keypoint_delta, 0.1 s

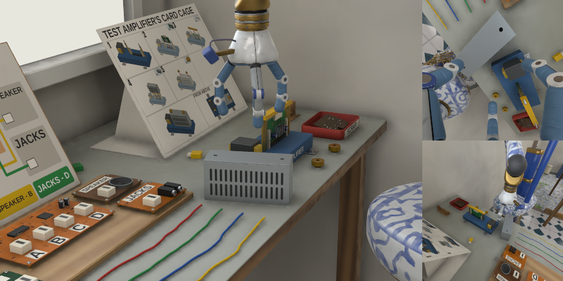R 69 354 1216, 2 100 0, -7 0 100, 100, tips 0 -58 147, 50 29 147, -50 29 147. Camera 503, -1 32 95, 100 2 0

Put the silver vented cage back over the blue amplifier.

R494521475471500495523501503t500500500i500500500m500500500
